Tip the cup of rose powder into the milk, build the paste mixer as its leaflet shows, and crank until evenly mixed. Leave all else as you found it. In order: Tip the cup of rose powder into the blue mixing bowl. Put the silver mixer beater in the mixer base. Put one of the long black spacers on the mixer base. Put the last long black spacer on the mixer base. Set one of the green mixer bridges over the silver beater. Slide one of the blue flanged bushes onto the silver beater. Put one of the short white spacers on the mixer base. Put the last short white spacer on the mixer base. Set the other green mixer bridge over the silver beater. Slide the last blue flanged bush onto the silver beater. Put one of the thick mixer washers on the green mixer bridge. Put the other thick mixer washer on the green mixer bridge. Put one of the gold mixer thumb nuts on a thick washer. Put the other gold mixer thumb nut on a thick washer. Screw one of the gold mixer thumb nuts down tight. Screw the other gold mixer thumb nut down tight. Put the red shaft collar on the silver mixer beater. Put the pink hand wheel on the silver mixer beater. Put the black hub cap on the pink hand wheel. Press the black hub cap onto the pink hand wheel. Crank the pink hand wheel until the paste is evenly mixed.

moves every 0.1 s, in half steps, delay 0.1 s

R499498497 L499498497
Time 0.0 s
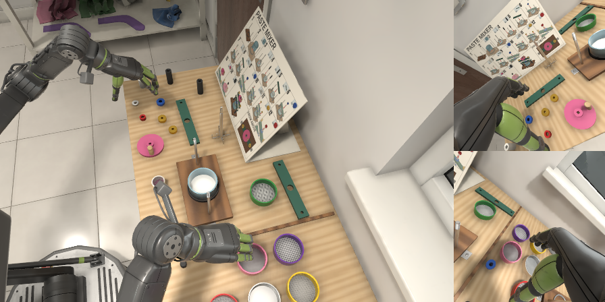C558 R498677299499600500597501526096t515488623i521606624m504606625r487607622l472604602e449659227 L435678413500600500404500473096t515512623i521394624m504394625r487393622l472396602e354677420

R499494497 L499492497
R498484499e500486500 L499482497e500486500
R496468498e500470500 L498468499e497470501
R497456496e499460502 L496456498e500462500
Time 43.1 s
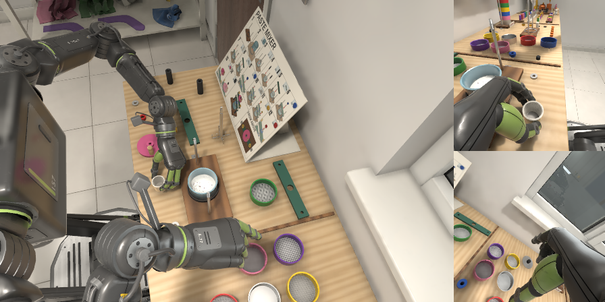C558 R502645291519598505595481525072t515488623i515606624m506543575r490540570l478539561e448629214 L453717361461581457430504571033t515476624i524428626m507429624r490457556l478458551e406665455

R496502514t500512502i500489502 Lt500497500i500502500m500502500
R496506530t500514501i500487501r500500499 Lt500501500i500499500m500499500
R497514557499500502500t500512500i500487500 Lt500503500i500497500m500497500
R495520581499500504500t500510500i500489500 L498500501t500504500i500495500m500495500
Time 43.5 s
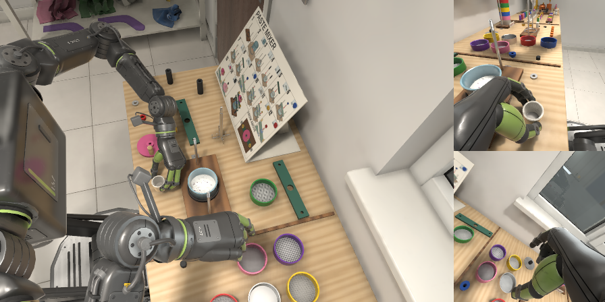C558 R502646296518598505595481525052t515501625i515592626m506543574r490540566l479539559e451629216 L453717361461581457430504571036t515478624i524427626m507428625r490457556l478458551e406665455

R495522596499500504500t500512500i500488500 Lt500511500i500490500m500489500r500501502l500502503
R496524600499500504500t500513500i500488500 L498496501t500509500i500492500m500493500r500502506l500501503
R494526602499500504500t500510500i500488500e571490591 L498486501r500502506l501502506
R494526602t500509500i500488500 L498474501i499499500r500500502l501501503
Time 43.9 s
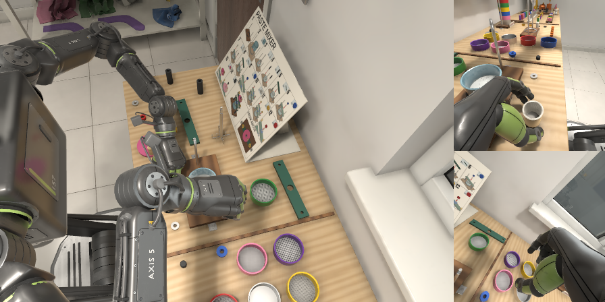C558 R501653320514599504596485525028t515517625i515575625m506543574r490540566l479539559e472628237 L453716361461581457430504571055t515488624i524418626m507418625r490459561l478460554e406665455

R494524600499500502500t500509500i500493500 L493456504m499499500r500501503
R494526600499498504500t500509500i500495500 L489442511500498500500t500494500i500506499m499505500r500501504l500501504e489466518
R496524600499498504500t500504499i500493499 L477444531502494499500t500494500i500510499m500505500e468454529
R496526600t502520494i503476493m500500498r500500497l500501498 L466452551505492497500i500505500
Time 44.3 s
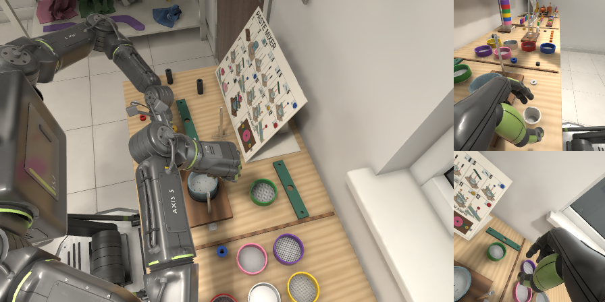C558 R501659342511599503596488526013t515526625i516566625m506543574r490540566l479539559e483628260 L451705364462582457428504570047t515484624i524423625m506422625r490460565l478461559e403658459

R494526600499500502500t500508498i500492498m500500499r500500499l500501500 L459462570505490497500t500496500i500504500m500504500
R494524600499500502500t501519494i502486494m500500498r500500498l500501499 L458470582505486497500t500496500m500504500
R494526600501500504500t499491503i498514504m500500501r500500501l500500501e505506599 L468478591505486497500m500501500l501500499
R497526598i498513504 L481482594507488498500m500502500l501500500
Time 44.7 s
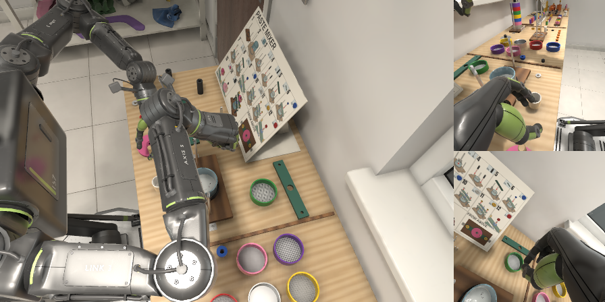C558 R500666366508600502596491526000t516539621i517553622m506543573r490540565l479540558e486630283 L443699383469585457422503562039t515480624i524427625m506426625r490460566l478461560e382647466

R497524596499500502500 L495488596507486498500t500496499i500502500m500502500l500500499
R497526596499498504500r500500501l500500501 L508492595507486498500t499500500i500499500m500499500l500499500
R497526598 L516496595507488498500i500500501m500500501
R497526596501500502500e471496594 L524498595507488498500
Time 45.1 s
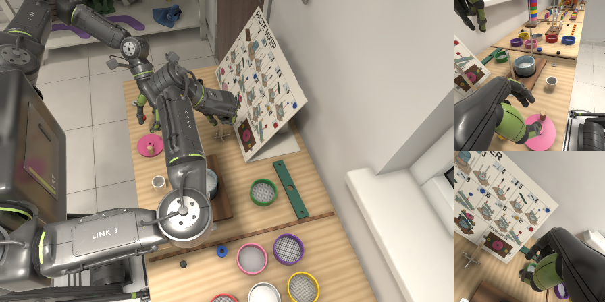C558 R499671385506600501596494527010t515529624i515564625m506543574r490540566l478539559e484632299 L444697402475587458416502555037t515478624i524427625m506426625r490460566l479461559e371641466

R497524590501500502500e466484588 L531500593507486498500m500501500
R497518580501500502500e463490575 L538500591507486498500i500500499
R499512558 L543502586507486498500e510504503
R499506533 L546502583507486496500
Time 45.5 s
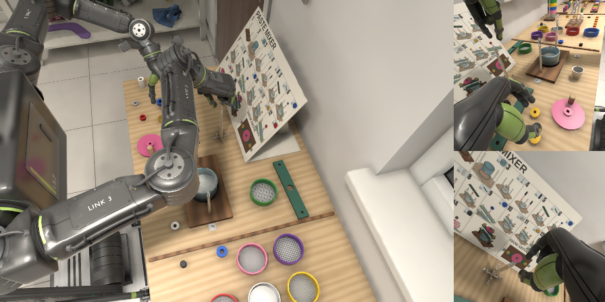C558 R498677405503600500596497526011t515528624i515565625m506543574r490540566l478539560e476630318 L451698423480589459411501546037t515479624i524427625m506427625r490460566l479460559e368639466

R501498513 L553502580507486496500
L558510578507486498500
L563508575507486496500
L561508572507486496500
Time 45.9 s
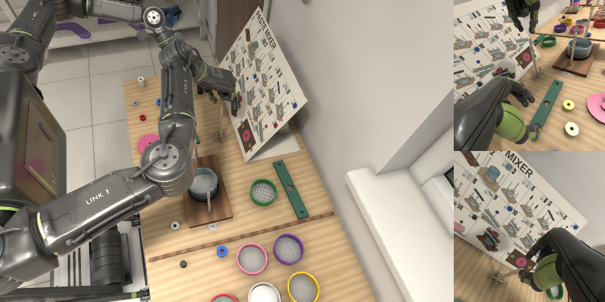C558 R499677408504600501596496526011t515528624i515565625m506543574r490540566l478539560e474631323 L466700444488592462406502535037t515479624i524427625m506427625r490460566l479460559e377642466

L558506569507486498500
L552506561507488498500
L539504541507492498500
L522500525505494497500
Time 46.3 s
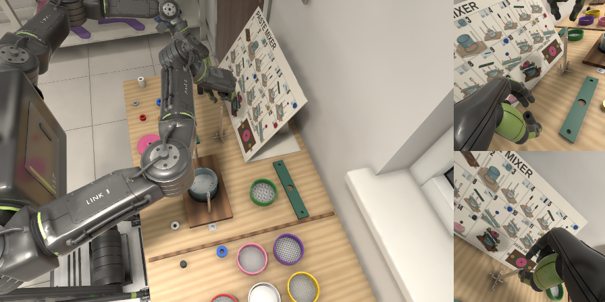C558 R499677408504600501596496526011t515528624i515565625m506543574r490540566l478539560e474631323 L477702457492593464404502527037t515479624i524427625m506427625r490460566l479460559e385646466

L510498511
hold
hold
hold
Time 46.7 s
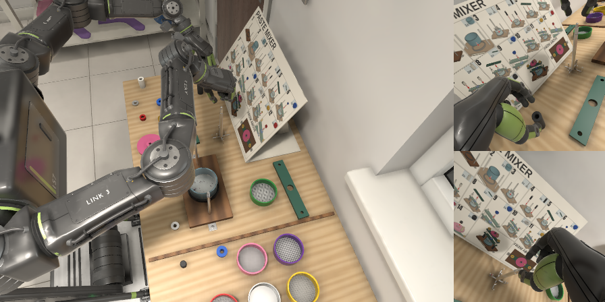C558 R499677408504600501596496526011t515528624i515565625m506543574r490540566l478539560e474630323 L479702459494594465403503526037t515479624i524427625m506427625r490460566l479460559e388647465

hold
hold
R497496495 L498496493
hold
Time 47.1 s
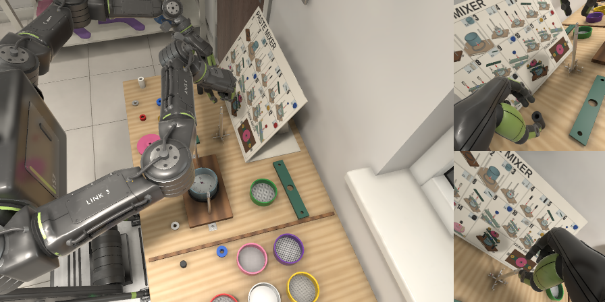C558 R499677408504600501596496526011t515528624i515565625m506543574r490540566l478539560e474630323 L479702459494594465403503525037t515479624i524427625m506427625r490460566l479460559e387647465

hold
hold
hold
hold
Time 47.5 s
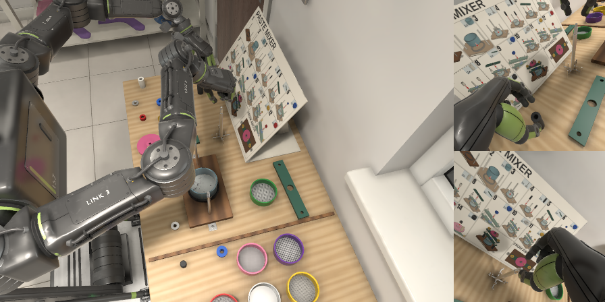C558 R499677408504600501596496526011t515528624i515565625m506543574r490540566l478539560e474630323 L479702459494594465403503525037t515479624i524427625m506427625r490460566l479460559e387647465

hold
hold
hold
R497504495
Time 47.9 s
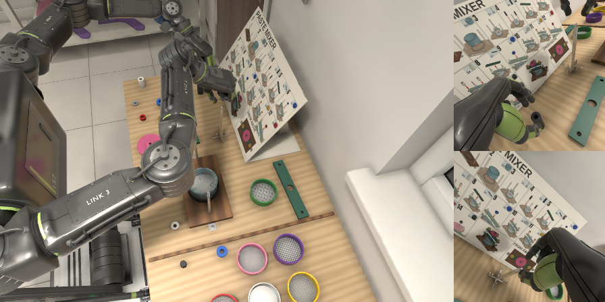C558 R499677408504600501596496526011t515528624i515565625m506543574r490540566l478539560e474630323 L479702459494594465403503525037t515479624i524427625m506427625r490460566l479460559e387647465

R498512493
R501520490
R501526490498500501500
R500528492
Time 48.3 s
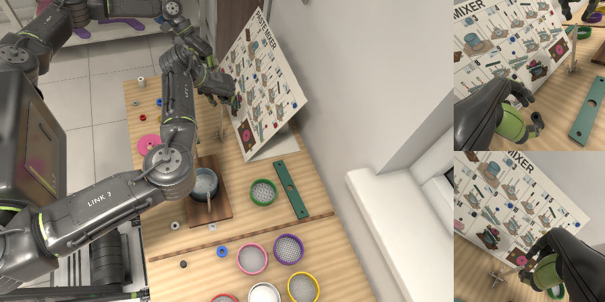C558 R499682406503600500596497526011t515528624i515565625m506543574r490540566l478539560e475633322 L479702458494594465403503526037t515479624i524427625m506427625r490460566l479460559e387647465

R499526496
R499522496
R499518496
R499512498
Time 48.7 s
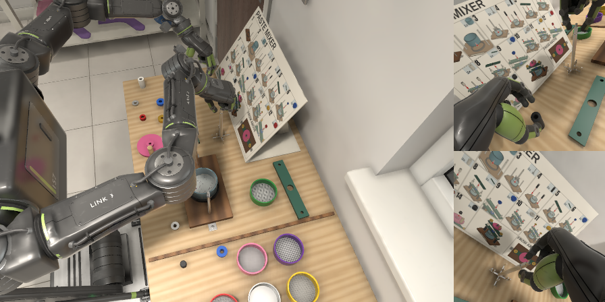C558 R499687406503600500596497526011t515528624i515565625m506543574r490540566l478539560e475636322 L479702459494594465403503526037t515479624i524427625m506427625r490460566l479460559e387647465

R499508498
hold
hold
Rt500506500i501495500
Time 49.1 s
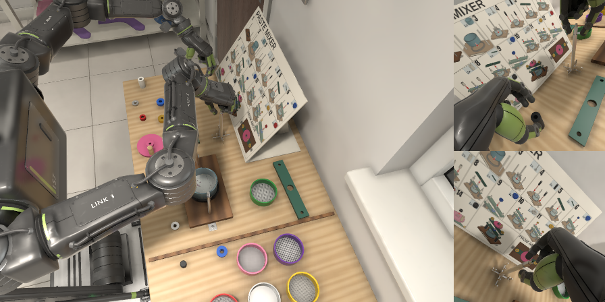C558 R499689406503600500596497526011t515528624i515565625m506543574r490540566l478539560e475637322 L479702458494594465403503526037t515479624i524427625m506427625r490460566l479460559e387647465

hold
Rt500505500i500494500
Rt500505500i500495500
Ri500495500
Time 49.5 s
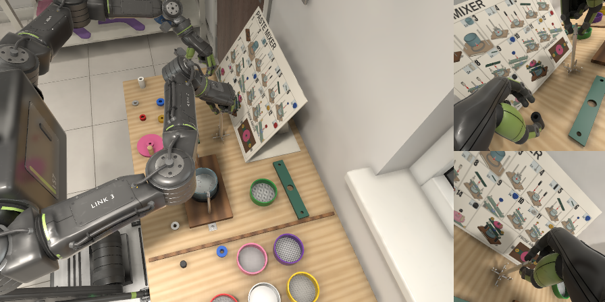C558 R499689406503600500596497526001t515535625i516558626m506543574r490540566l478539560e475637322 L479702459494594465403503526037t515479624i524427625m506427625r490460566l479460559e387647465

Rt500505500i501494500
Rt499505500i500498500
Rt500504498i501496498
Rt501507497i502491496m500500497r500500497l501500498
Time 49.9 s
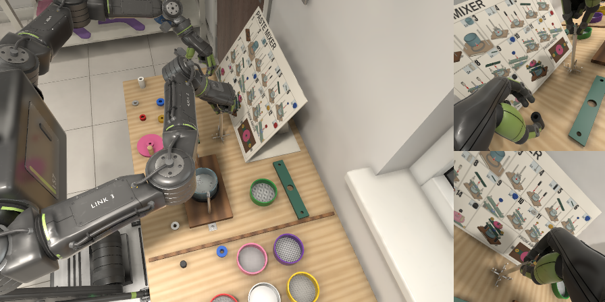C558 R499688406503600500596497526000t515538625i516556626m506543574r490540566l478539560e475637322 L479702459494594465403503526037t515479624i524427625m506427625r490460566l479460559e387647465

Rt501507497
Rt501508497m500500497r500500497l501500497
Rm500500497r500500497
Rm500500497r500500497l500500498
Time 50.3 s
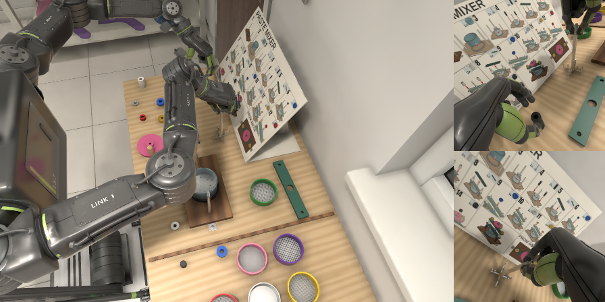C558 R499689406503600500596497526000t515538624i517555625m506544571r490540563l479539557e475637322 L479702459494594465403503526037t515479624i524427625m506427625r490460566l479460559e387647465

Rt501508498m500500497r500500497l500500498
hold
Rm500500497r500501497l501501498
hold
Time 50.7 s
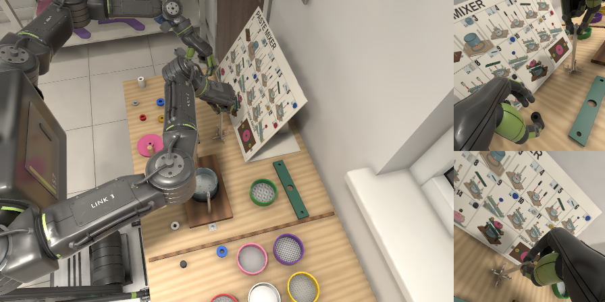C558 R499689406503600500596497526000t515537624i517555625m506544567r490540560l479540555e475637322 L479702458494594465403503526037t515479624i524427625m506427625r490460566l479460559e387647465

Rm500500497l500501498
hold
Rm500501499r499501499l500501499
hold
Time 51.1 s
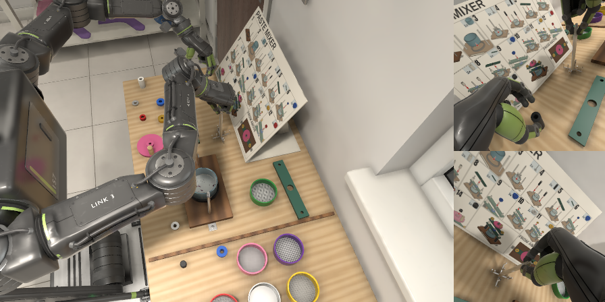C558 R499689406503600500596497526000t515538624i517555625m506544564r490541558l479541552e475637322 L479702459494594465403503526037t515479624i524427625m506427625r490460566l479460559e387647465

R499490496t502509497m500501499r500501499l500501499 L499502498
R500482494500498500500 L499510496
R506470485500492500500 L497518495
R512458472502486501500i501491497r500501499 L497524495
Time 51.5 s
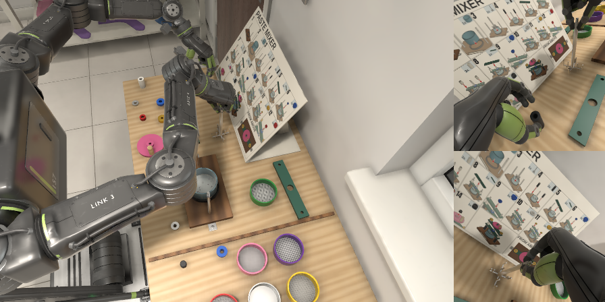C558 R500685405503600500596497529000t516538624i517555625m506545563r490542557l478542551e476635320 L479705458494594465403503526037t515479624i524427625m506427625r490460566l479460559e387647465

R520446456502478501500 L499524496
R530440442500470500500 L499522496
R533440432500466500500 L499514498
R531440430500466500500e523476413 L499508498t500495500i500504500m500505500
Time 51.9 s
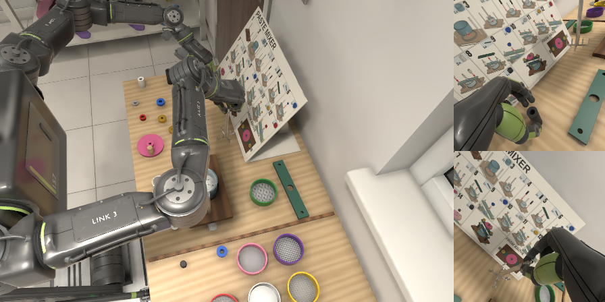C558 R505675395503600501589497545000t516538624i517555626m506545563r490543556l478542551e481632308 L479709458494594465403503526037t515479624i524427625m506427625r490460566l479460559e388649465

R525446428499466502500e517480413 Lt500488500i500511500m500512500
R516452426499466502500e511486412 Lt500488500m500512500
R498468423500466500500e507496413 Lt500495500i500505501m500501500
R475482423500466500500 Lt501496499i500501500m500501499r500499499l500500499
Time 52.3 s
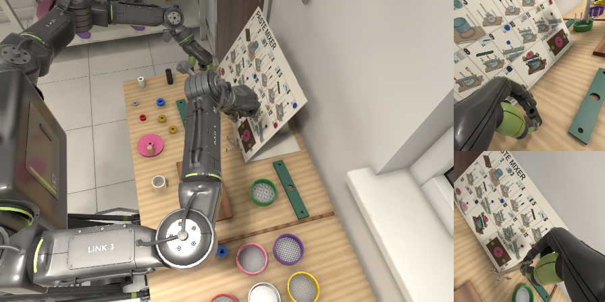C558 R509664377503600502572497569000t516538624i517555626m506545563r490543556l478542551e485627283 L479710458494593465403503526018t515470625i524437625m506437626r490460566l479460559e388650465

R452496431499464502500 Lt501493498i499502499m500504498r500500497l500500497
R434508437499464502500 Lt500496499i499501499m500503499
R426512445499466502500 Li500503499m500504499r500500497l501500498
R424514451499468502500 Lt500496499r500500497l501499498
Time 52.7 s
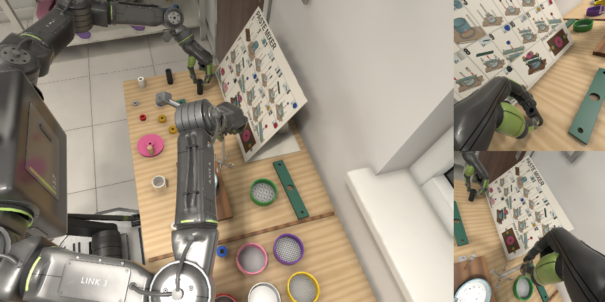C558 R496665364502600503551497586000t516538624i517555626m506545563r490543556l478542551e484631266 L479710458494594465403503526016t515468624i523437625m507437625r490460563l479460557e388650465

R434518462499474502500e490508460 Ll500499498
R452518471499480502500 Lt500495499r500499498l500500498
R472514482499488502500 Ll500500498
R488508493
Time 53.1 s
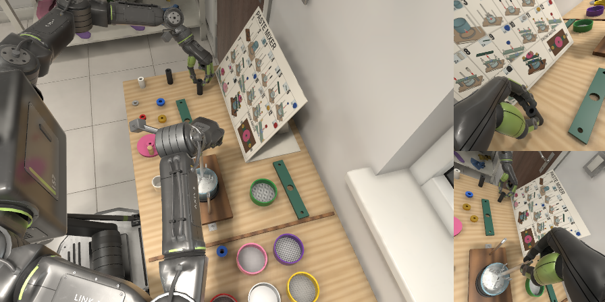C558 R485669357501600503537497593000t516538624i517555626m506545563r490543556l478542551e482633258 L479710458494594465403503526016t515468624i524437625m507437625r490459560l479460554e389650464

R497502497500498500500 Lr500499499
hold
R499498498
hold
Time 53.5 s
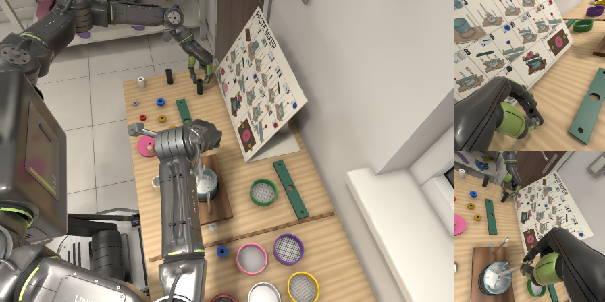C558 R485669357501600503536497593000t516538624i517555626m506545563r490543556l478542551e482634258 L479710458494594465403503526016t515468624i524437625m507437625r490459559l479460553e389650464

hold
hold
hold
hold
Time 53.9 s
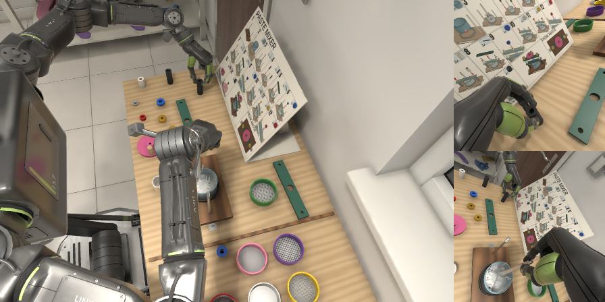C558 R485669357501600503536497593000t516538624i517555626m506545563r490543556l478542551e482634258 L479710458494594465403503526016t515468624i524437625m507437625r490459559l479460553e389650464

R499500498
R501506496502500499500
R502516494 L499498498
R502524494502500499500t502508497
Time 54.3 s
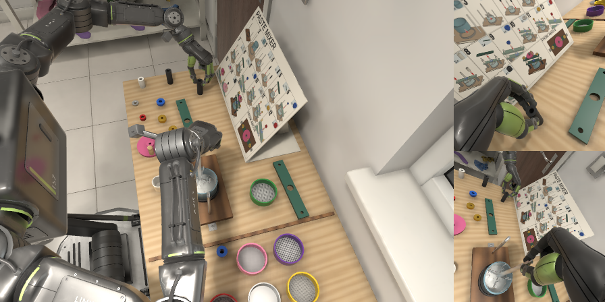C558 R486672357502600504536496593000t516538624i517555626m506545563r490543556l478542551e482635257 L479710458494594465403503526016t515468624i524437625m507437625r490459559l479460553e389650464

R501532496
R501536496502500501500
R499534498t502508498i501492498
R497526497
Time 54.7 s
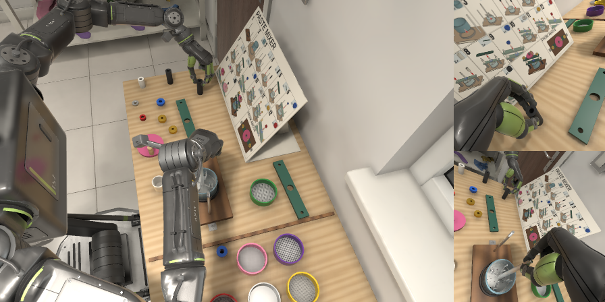C558 R486680357502600505536495593000t517538624i517555626m506545563r490543556l478542551e481640256 L479710458494594465403503526016t515468624i524437625m507437625r490459559l479460553e389650464

R499516498
R499506498
R499500498
hold
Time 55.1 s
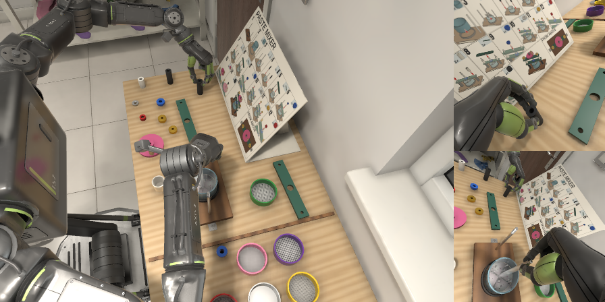C558 R486682357502600505536495593000t517538624i517555626m506545563r490543556l478542551e481642256 L479710458494594465403503526016t515468624i524437625m507437625r490459559l479460553e389650464

hold
hold
hold
hold
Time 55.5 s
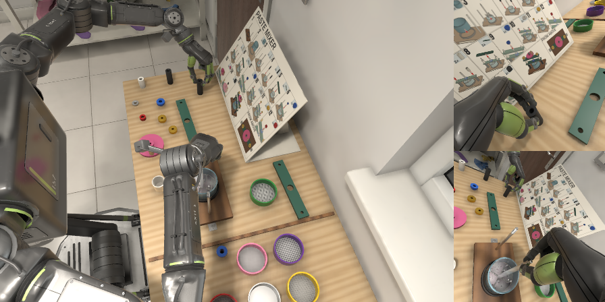C558 R486682357502600505536495593000t517538624i517555626m506545563r490543556l478542551e481642256 L479710458494594465403503526016t515468624i524437625m507437625r490459559l479460553e389650464

hold
hold
hold
R499498498
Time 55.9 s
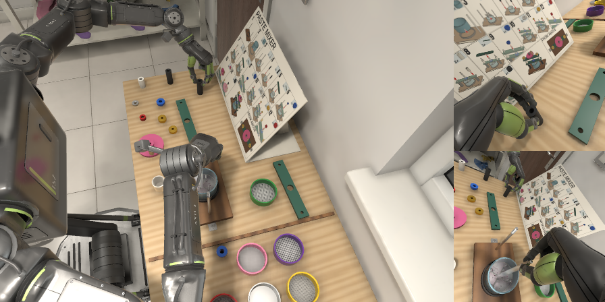C558 R486682357502600505536495593000t517538624i517555626m506545563r490543556l478542551e481642256 L479710458494594465403503526016t515468624i524437625m507437625r490459559l479460553e389650464

hold
Rt500508498i501492497
hold
hold
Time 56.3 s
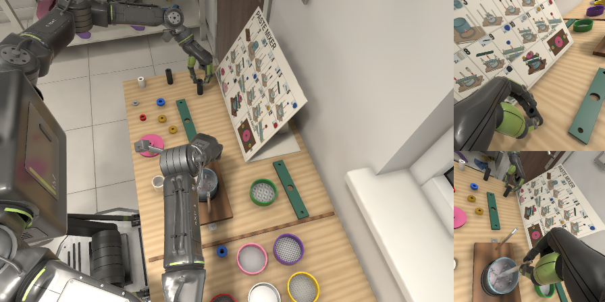C558 R486682357502600505536495593000t517537625i517555626m506545563r490543556l478542551e481642256 L479710458494594465403503526016t515468624i524437625m507437625r490459559l479460553e389650464

hold
R501496498 L499496498
R504496499 L499490498
R504498501 L502480494500502500500
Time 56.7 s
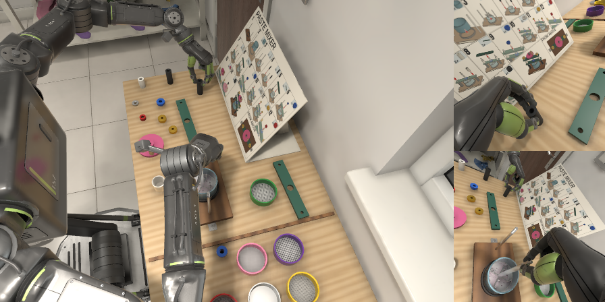C558 R486682357502600505536495593000t516537625i517555626m506545563r490543556l478542551e481642256 L479710458494594465403503526016t515468624i524437625m507437625r490459559l479460553e389650464

R504498501 L510464480500504500500
R504500499 L516450463500508500500e514482502
R502502499 L527440447502512501500
R499502498t501507498i501493498 L535436433500514500500
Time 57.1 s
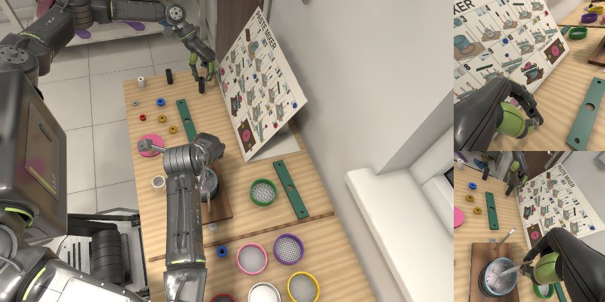C558 R487683357502600505536495593000t516537625i517555626m506545563r490543556l478542551e481642256 L482702453492594466405503530016t515468624i524437625m507437625r490459559l479460553e390647465

R499500498t500502499i500498499 L537434425500516500500
Rt500499500i500501500 L537432425500518500500t501494498i499501500m500504499
Rt500497500i500503500 L538432425500518500500
Rt500495500i500505500 L539434423500516500500
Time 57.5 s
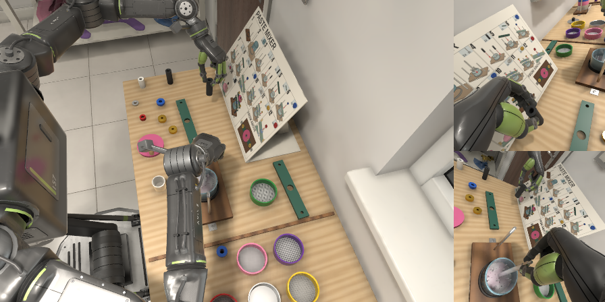C558 R487683357502600505536495593000t516536625i517557626m506545563r490543556l478542551e481642256 L491686435487594468410502543016t515468624i524437625m507437625r490459559l479460553e402644463

Rt500492500i499508500m500498503r500499502l501498502 L538436421500516500500e563480480
R499496498t499495500i499506500m500498505r500498506l500499503 L536438419500516500500i500503499r499499499e564478476
R499488498t499498500i499503500m500499507r500498506l500498505 L535442416500516500500e564480471
R499476496r500499502 L531448413498516499500e565484468
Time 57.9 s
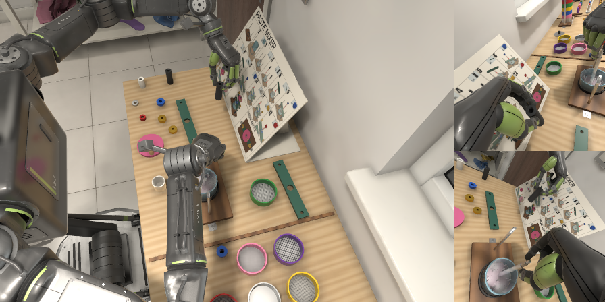C558 R488682357502600505536495593009t516529625i516564626m507543568r490541561l478540555e481642256 L499673418483594470416502554016t515468624i524437625m507438625r490458559l479460553e415640457

R499460487r500500502 L527456408498516499500e559484466
R503454474500502500500m500500502r500500502l500500502 L521466404501516498500
R509462451500504500500m500500502r500499503 L512478400501516498500
R513476427498506499500m500500502r500500502l500500502 L501490395500516500500
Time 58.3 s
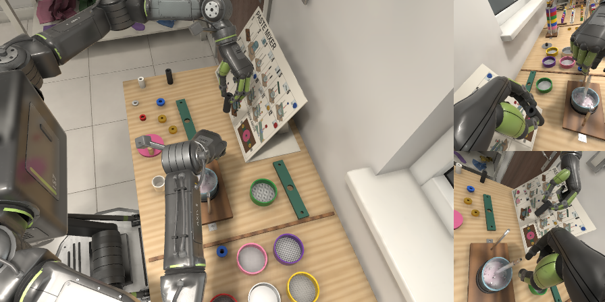C558 R488675354502600505537495593009t515530625i515564626m507543571r490540563l478540557e481638254 L504666400480594471422503563016t515468624i524437625m507438625r490458558l479460553e424637452

R515486411498506501500m500500502r500500502 L491494392500516500500
R517494403498506501500l501500501e450492414 L485496394500516500500e537494469
R519500399498506501500m500501502 L480498397500516500500e533492468
R520502402498506501500 L473498398498516499500
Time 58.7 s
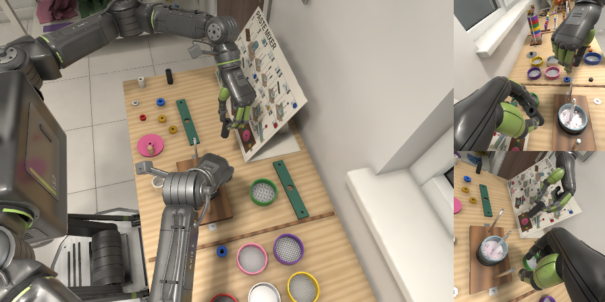C558 R493673331502600503542496591009t515530625i515564626m507543574r490540566l479539559e469636233 L502665374476594475432502573016t515468624i524437625m507438625r490458558l479460553e435636443

R520504402498506501500 L471500397498516499500
R520506402498508501500 L471498399500516500500
R517510403498508501500 L470498401500516500500
R517512405498506501500 L469498405498516499500e533494453
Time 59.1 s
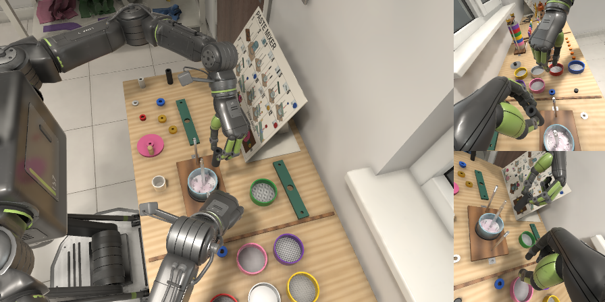C558 R498674308501600502547498588009t515530625i515564626m507544575r490540566l479540559e455636218 L496666351473594478442502581016t515468624i524437625m507438625r490458558l479460553e443637433

R517512411498506501500 L473504422498514499500
R516510424496506501500 L480506443501510498500t500494499i499502500m499505498r500500499l500499499
R510508447 L487510470500506500500
R504504470 L494506490
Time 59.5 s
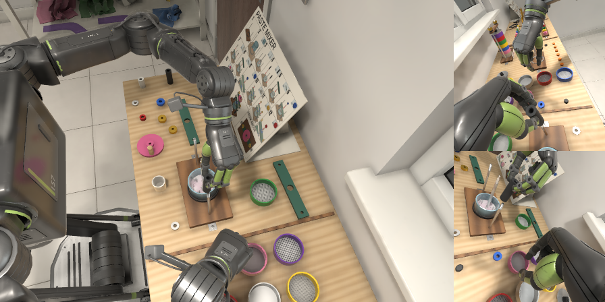C558 R501677291500600500550500587009t515530625i515564626m507544575r490540566l479540559e444635212 L492667337471594481449502586016t515468624i523437625m506438625r490458558l478459552e447637426

R501500488500502500500 L496502499
hold
hold
hold
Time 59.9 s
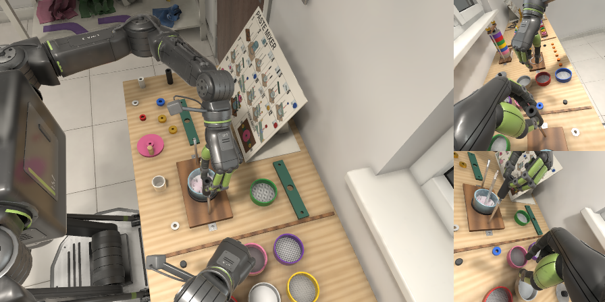C558 R502678289500600500551500586009t515530625i515564626m507544575r490540566l479540559e443635211 L491668337471594480449502586016t515468624i523437625m506438625r490458558l478459552e448637426

hold
R497498503
R497498505 L497498505
R497498505
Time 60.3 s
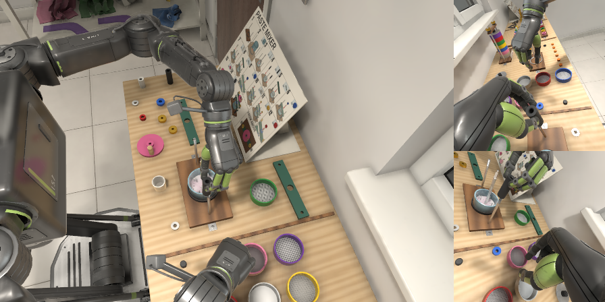C558 R501678290500600500551500586009t515530625i515564626m507544575r490540566l479540559e443635211 L491668337471594480449502586016t515468624i523437625m506438625r490458558l478459552e447637426

hold
L498496501
hold
Lt499494498i500502499m500504498
